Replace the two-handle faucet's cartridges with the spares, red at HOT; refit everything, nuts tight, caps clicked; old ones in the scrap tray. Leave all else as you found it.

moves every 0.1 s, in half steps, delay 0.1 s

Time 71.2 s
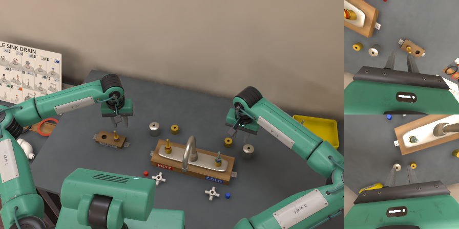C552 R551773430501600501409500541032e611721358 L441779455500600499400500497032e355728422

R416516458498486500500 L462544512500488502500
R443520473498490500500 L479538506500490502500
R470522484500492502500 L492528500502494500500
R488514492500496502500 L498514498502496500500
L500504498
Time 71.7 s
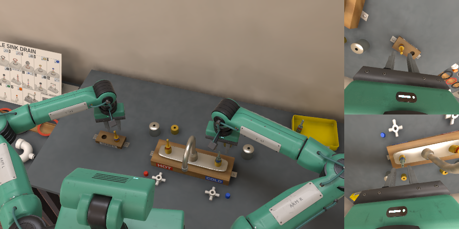C552 R535778422500600500405500532032e608719364 L434789458500600500401500488032e349734420

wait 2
L498500498
hold
R498500498
L500500498
hold
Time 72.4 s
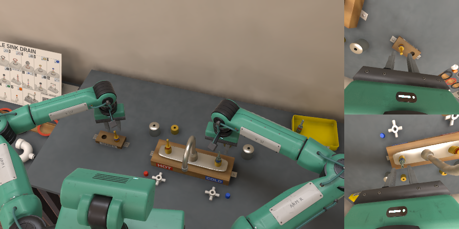C552 R535778422500600500405500532032e608719364 L434789458500600500401500487032e349734420

R498498498
hold
R498500498 L498502498
R498518498 L498516502
R498536500 L497534507
R498550500 L499550504
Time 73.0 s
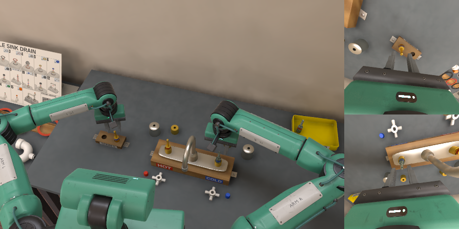C552 R535780422500600500405500532032e607720364 L434792458500600500401500487032e349735420

R498550498 L500552500
R499540496e496510509 L500540498
R500522498 L500524498
R498508498
R498502498 L497502496
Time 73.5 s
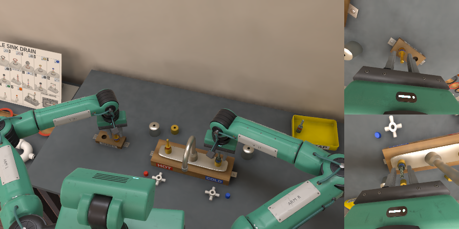C552 R535790422500600500405500532032e608723366 L434802459500600500401500487032e349740420

L498498498
R500498498500500500468 L498498498500500500468
hold
hold
hold
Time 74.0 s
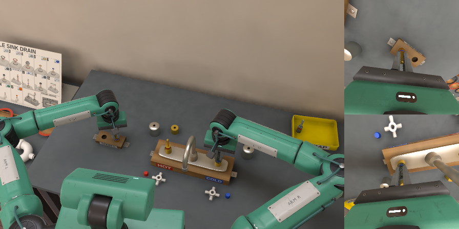C552 R535791423500600500405500532008e607724366 L434802459500600500401500487008e349740420

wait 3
L500498498
hold
hold
R498484498 L500480498
R498470498 L500464498
R497458496 L500450498
R497452496 L499448496
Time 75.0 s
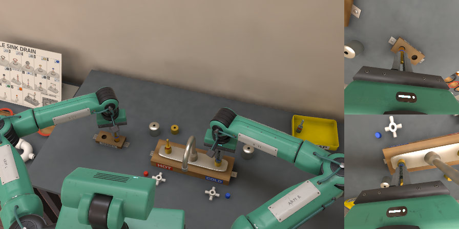C552 R535788423500600499405500532008e607723366 L434798459500600500401500487008e349739420

R499452496 L497444496
R500456498 L499448496e502472500
R506466501500502500500 L502452498500502500500
R515470505500506500500 L509456496500504500500
R541474512500510500500 L530460488500508500500
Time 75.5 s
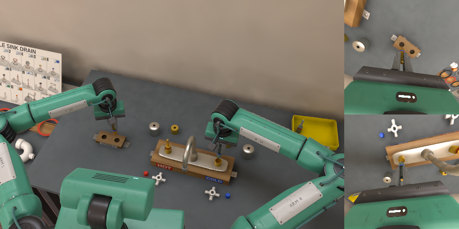C552 R535778423500600500406500533008e608720364 L434785459500600500401500488008e349732420

R567478521500512500500 L555462481500510500500
R589484529500512500500e518508466 L579468476500512500500
R600490533500512498500e516508468 L593474475500512500500
R603492534500514498500e513508473 L598482478500510500500
R603496534500514500500e510512480 L598486480500510500500
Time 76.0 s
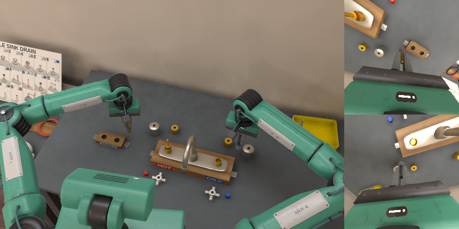C552 R556774430500600499409500542008e611721357 L452777454500600500400500498008e361728425

R601498535502512500500e507512486 L599488484500510498500
R601502535502512498500e504506491 L599488486502510498500
R599504535502512498500 L600490488502510500500
R601506535500512498500 L598494488500510500500
R601510535500512500500 L600494488500510498500
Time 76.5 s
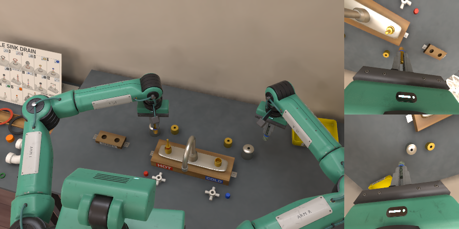C552 R583775440500600500415500553008e614724352 L479775451499600500400499507008e385726430

R598514533502512500500 L599496486502510498500
R597518534502512498500 L598496482502510500500
R597522534502512498500 L595498477500510500500
R595530534500512498500e486506533 L594498471500510500500
R588538531500512498500e484506540 L593500463502510498500
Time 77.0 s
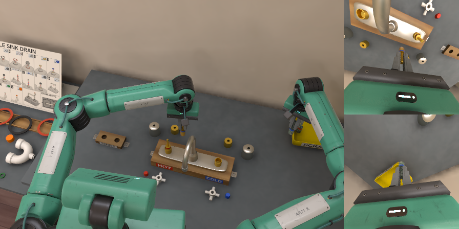C552 R609780449500600500421500562008e613726355 L505774446499600499401499516008e411725430

R575550528502514498500 L589502454502510498500
R557560521502514500500 L583504445502510498500
R531562512502510500500 L575506436500512500500
R509558506 L567508429500512500500
R498550500 L555510430500510500500
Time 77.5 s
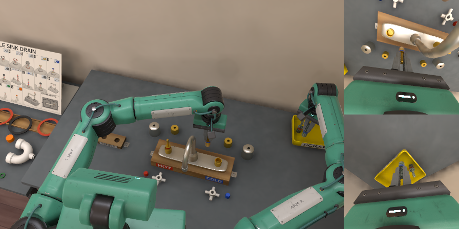C552 R625795455500600500428500569008e610730362 L528776433499600499403500525008e433726424

R496540499 L541514439500510498500
R496526499 L522516459500508498500
R498514498 L507518482
R496506499 L499512494500502500500
L497504496
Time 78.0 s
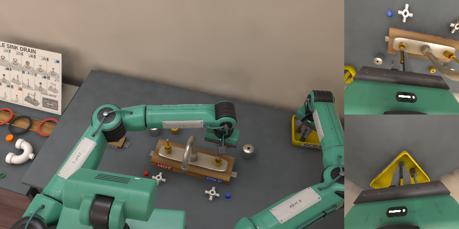C552 R625804455500600500428500569008e610734363 L535780422500600499405500531008e442728420

hold
hold
hold
L498506498
L498514498
L498518498
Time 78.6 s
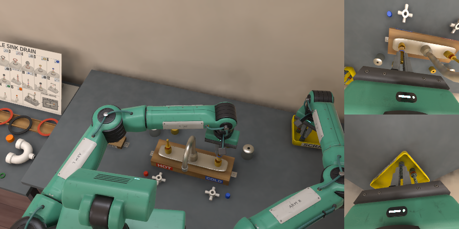C552 R625804455500600500428500569008e610734363 L535781422500600499405500532008e442729420

L498518498
L498522498
L500526498
L499530496
L499534496
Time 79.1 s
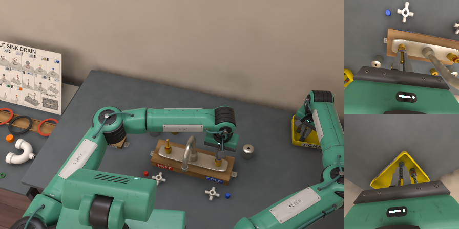C552 R625804455500600500428500569008e610734363 L535786422500600500405500532008e442732420

L500536498
L500536498
L499540496
L499544496
L500540498
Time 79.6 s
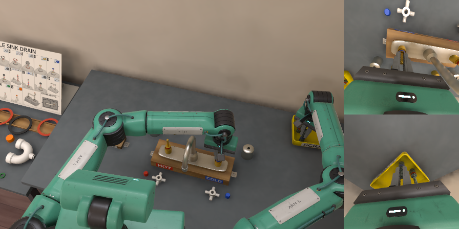C552 R625804455500600500428500569008e610734364 L535790422500600500405500531008e442734421

hold
hold
L500542498
L500546498
hold
hold
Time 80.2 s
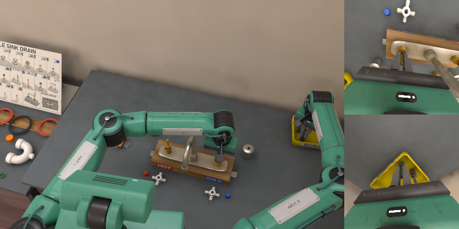C552 R624804455500600500428500569008e610734364 L535791422501600500405501532008e442734420

L499522496
R502502500500502500518 L497502496498500502518
L497498496
R498496498500500500500 L497498496500500500500
hold
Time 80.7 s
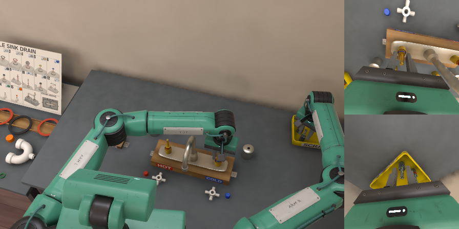C552 R625805455500600500429500570026e610735364 L536791422499600499405500532026e442734420

R493488497 L495490497
R497480496 L498474498
R500466498 L500454498
R499450496 L498438498500498500500
R495444497 L496436501500492500500
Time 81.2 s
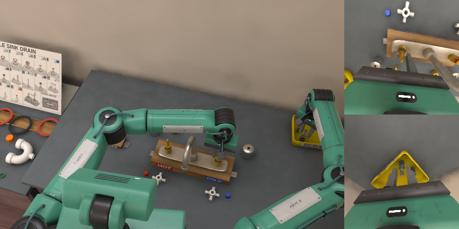C552 R625801455500600500428500570026e610733363 L535786422500600500405500532026e442731420

R485452497500508500500e496482503 L489450515500464500500
R471466498500516500504e496482503 L481468528500434500505
R449476498500522500500 L471480547502418500500
R426480497500524500509 L465486558502414500507
R409484496500526500500 L457490568500412498500
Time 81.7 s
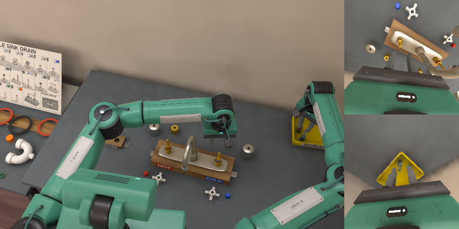C552 R620790455500600500435500576030e610729362 L532775428500600500400500492031e439725421

R401488495500528500508 L453496569500412498508
R399494496500526500500 L447500572502412500500
R399496496500524500508 L446504568502412500507e468496513
R401500495500524502500 L444508566500414500500e466496511
R401502495498526502504e487490525 L442512565500412500505e466502511
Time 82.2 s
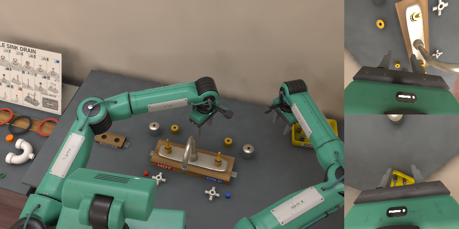C552 R595788454501600500455500589054e610727362 L521775446500600500436500423053e429723425

R401506495498526500500e485490526 L439518561502412500500
R399508496500524500500e482492532 L440524555502412500500
R401512493500524502500e480498535 L440532549502412500500
R403516495500526502500e478496535 L444538544500414500500
R405524495500526500500e475500540 L449548539500414500500
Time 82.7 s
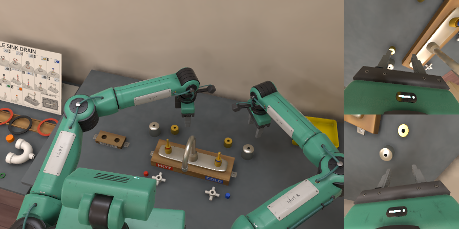C552 R570790453500600500476501597058e606725368 L506780462500600500510500400058e418724428

R409530496500526500500 L454554534502412500500
R428538496500526502500 L464562524502412500500
R451542498500524502500 L473568516502418500500
R475540497500516500500 L485564507500440500500
R489532498500508500500 L494552501500464500500
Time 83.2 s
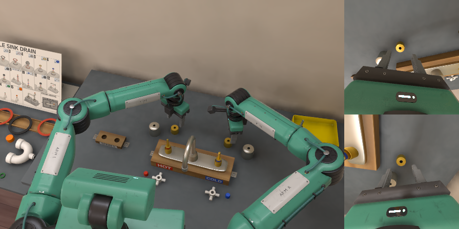C552 R550800453500600499499501600058e601726377 L495796471500600500577500436058e411731430

R496518499 L500528498502484500500
R498506498 L497508496
L497498496500500500500
hold
R500498498
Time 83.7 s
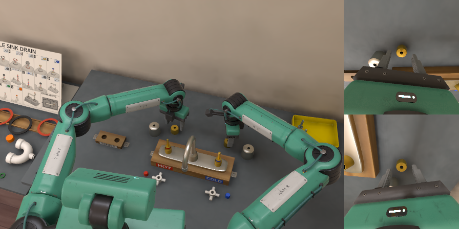C552 R549804452500600499503501600058e601728378 L495803471500600500586500450058e411735431

hold
R500500498 L498500498
R496512499 L497512496
R495526497 L497526496
R495534497 L497534496
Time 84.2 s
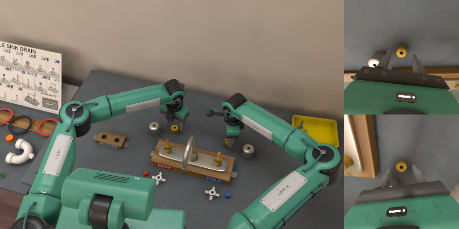C552 R549805452500600499503501600058e601728378 L495804471500600500586500449058e411735431

R498534498 L497534496
R500526498 L497526496
R500516498 L498516498
hold
L498500498
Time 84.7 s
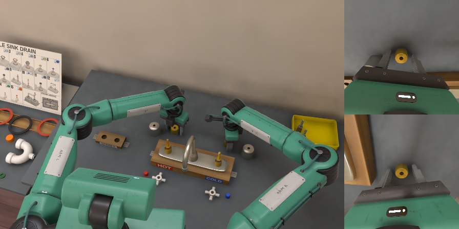C552 R549813452500600499503501600058e600732379 L495812471500600500586500449058e412740431

R498498498500500500460 L498498498500500500460
R498498498500500500460 L498498498500500500460
R498498498500500500460 L498498498500500500460
R498496498500500500464 L497498496500500500465
hold
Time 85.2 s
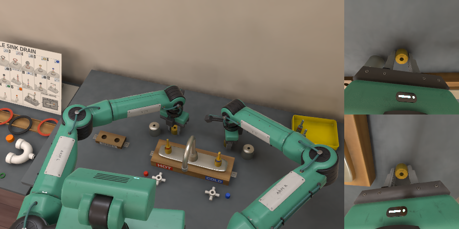C552 R549814452500600499503501600034e600732379 L495812471500600500586500449035e412740431

hold
L498498498
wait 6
R497496496
hold
hold
hold
R498480498 L498476498
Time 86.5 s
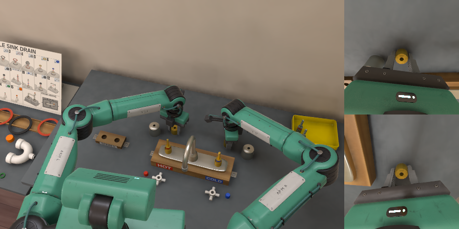C552 R548813452500600499503501600034e600732379 L495812471500600500586500449035e412740431

R498458498500502500500e498482500 L498452498502494500500
R497430495502512500500e499470496 L497420495502468500500
R494412491500522500500e500464492 L495402487500438498500
R491402484500530500500e502462487 L495396476500420498500
R487402474500534500500e503462485 L492404469500416500500
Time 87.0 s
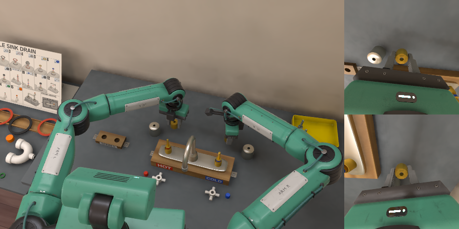C552 R548801452500600500511500599034e601726377 L495798470500600500595500470035e410732431

R481408459500538500500e508466478 L489414455500416500500
R475416446498540500500e507466476 L487422444500414500500
R468432433498542500500 L485438436500414500500
R464444424500542500500 L484452430500414500500
R463466418500544500500 L483470426500414500500e473456489
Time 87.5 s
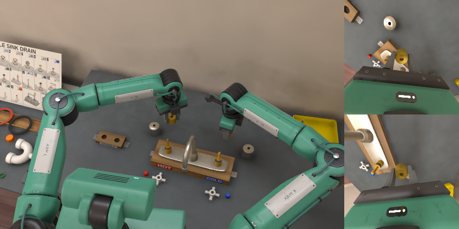C552 R543779441500600500543500590034e604717370 L492777458500600501590500544035e403717429

R463486418498546500500 L483482426500414500500
R468506431498544500500 L484498430500414498500
R476520452498536500500 L486512442498416498500
R487534476500522500500 L491528463498434500500
R494540491500512500500 L494538483500454500500
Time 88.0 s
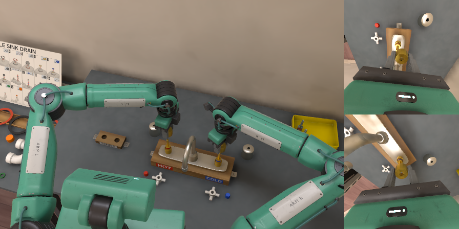C552 R535777423500600500574500568034e607716364 L488774440500600500535500594035e397707426

R498536498e499508506 L498542492500476500500
R498530498 L499538496
R498520498 L497528496
R498514498 L497516496
R498506498 L498508498
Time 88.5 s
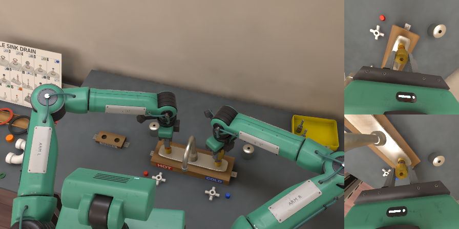C552 R535786422500600500577501564034e607718364 L488784438499600500513500599035e397710427

L498502498
hold
hold
hold
R498510498 L498510498
R498524498 L498524498
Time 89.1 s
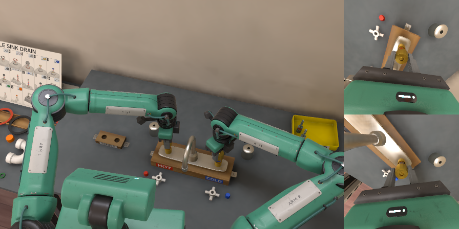C552 R535787422500600500577501564034e607719365 L488786438500600500514500599035e397711427

R498536498 L498536498
R500536498 L498538498
R498530498 L498530498
R498518498 L498518498
L498506498
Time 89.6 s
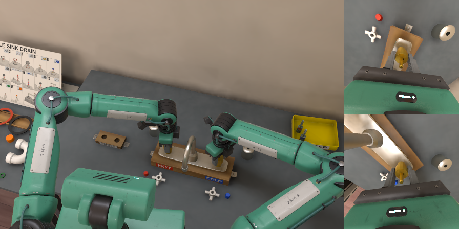C552 R535796422499600500577501564034e607722366 L488794438499600500514500599035e398715429

hold
hold
R500502498500544500500e498498502 L498502500502544500500
R500502498500588500500 L498502500502588500500
R500502498500608502500e498496500 L498502500500610500500
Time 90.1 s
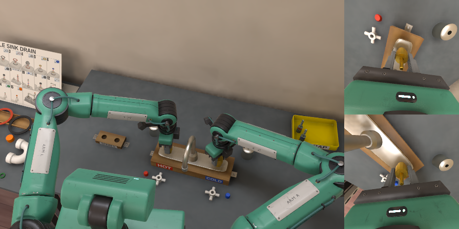C552 R535796422500600500583500556034e607722366 L488795438499600499524501597034e398716429

R500502498500610502500 L498502500500610500500
R500500498500612502500e498494500 L498502500500610500500
R500500498500612502500 L498502500500612500500
R500500498500612502500 L498500500500612500500
R500500498500610502500e500496500 L498500500500610500500
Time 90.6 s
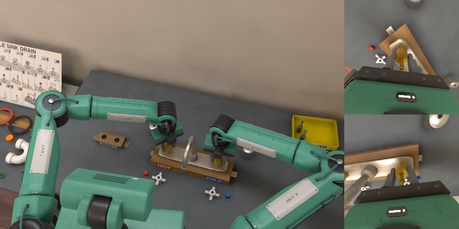C552 R535796422500600500592500462034e606720367 L488795438500600500594500534034e397721430

R500500498500612502500 L500500500500610500500
R502498498500610502500e500494498 L500500500500610500500
R502498498500612502500 L500500500500612500500
R502498498502606502500 L500500500500606502500e502510502
R502498498502574502500 L500500500500576502500
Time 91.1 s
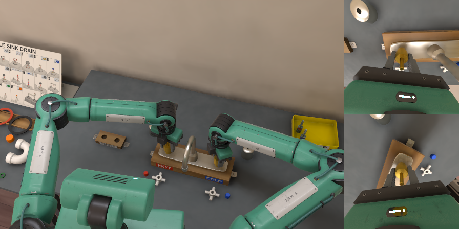C552 R534796422501600500520500402034e606719367 L488795438501600500581500441034e396725431

R502498498502540502500 L500500500500542502500
R501498496502522502500 L500500500500522502500
R501498496502520502500 L500500500500518500500
R501498496502518500500 L502500500500518500500
R501498496502518500500 L502500500500520500500
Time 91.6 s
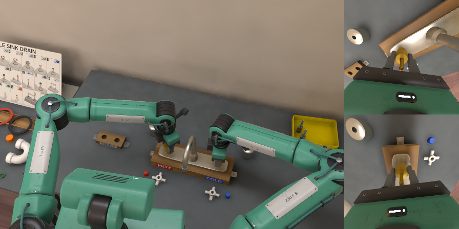C552 R534796422500600500478500402034e606719367 L487795438501600500550500414034e395726431

R501498496502518500500e498494500 L502500500500520500500
R501498496502518500500 L502500500500518500500
R501498496502518500500 L502500500500518500500
R499498496500518500500e493488506 L502500500500518500500
R491500496500516502500e473432509 L502500500500520500500
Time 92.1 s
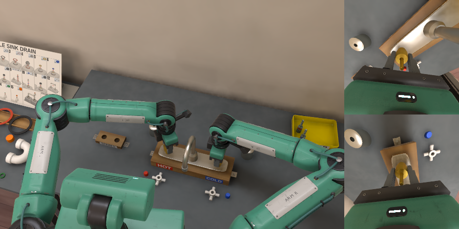C552 R534796422500600500463500407034e606718367 L487795438501600500535500406034e395726431

R497498495500508500510e455388509 L502500500500510500510
R499498496500468500509e482452502 L502500500500468500508
R502496500502424500500e519540494 L500500498500422500500
R504498497502398500500 L500498498502396500500
R502498498502392500500 L500496498502390500500
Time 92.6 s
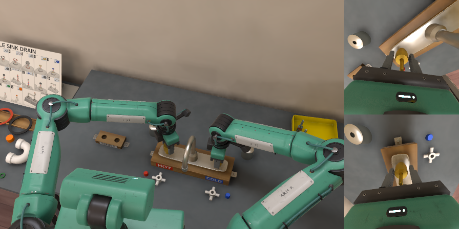C552 R534796422500600500480500402043e603709367 L488795438500600500552500414042e396726431

R498496498502390498500 L496496499502390500500
R496496499502390498500 L494498499500392500500e504484497
R498498498500390498500 L496500499500390500500
R498498498500390500500 L500498498502390500500
R500500498500390500500e499508504 L500498498502390500500
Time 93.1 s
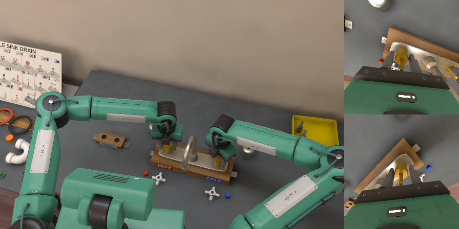C552 R535796422500600500571500429043e605714366 L488795438500600500600500495042e397722430

R498498498502390500500 L498498498502390498500
R498496498502390498500 L498498498500390498500
R498498498502390498500e499506504 L495498497500390500500
R498498498500390500500 L498498498500390500500
R498498498500404500460 L500498498502404500460
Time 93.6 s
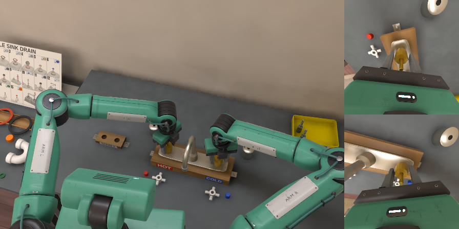C552 R535796422500600500598500520043e605716366 L488795438499600500559500581042e398718429

R498498498500478500460 L498498498500478500460
R498498498500558500461e496492503 L498498498500558500465
R498498498500602500500 L498498498500600500500e499518504
R498498498500610500500 L498498498500610500500
R500498498500610502500 L498498500500610500500
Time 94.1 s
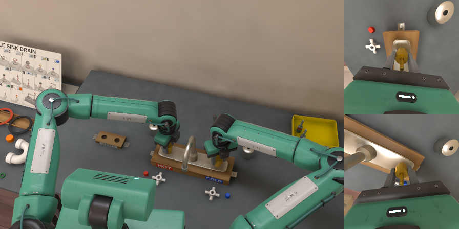C552 R535796422500600500598500520034e605716367 L488795438499600500559500581035e398718429

R500498498500610502500e498494500 L498498500498612500500
R500498498500610502500 L498498500498610500500
R500498498500610502500 L498498500498608500500
R500498498500610502500e496496503 L498498500500610502500
R500498498500610502500 L498498500500610502500
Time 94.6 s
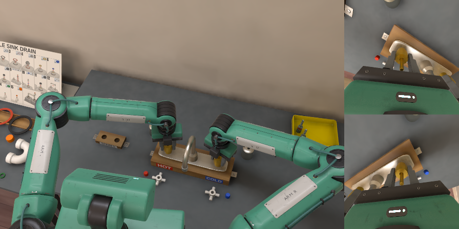C552 R535796422500600500570500429034e605715367 L488795438500600500600500495035e396723430

R500498498500610502500e496490501 L498498500500610502500
R500498498500606502500 L500498500500606502500
R500498498500580502500 L500498500500580502500
R500498498502552502500 L500498500500552502500
R499498496502540502500 L500496500500540502500
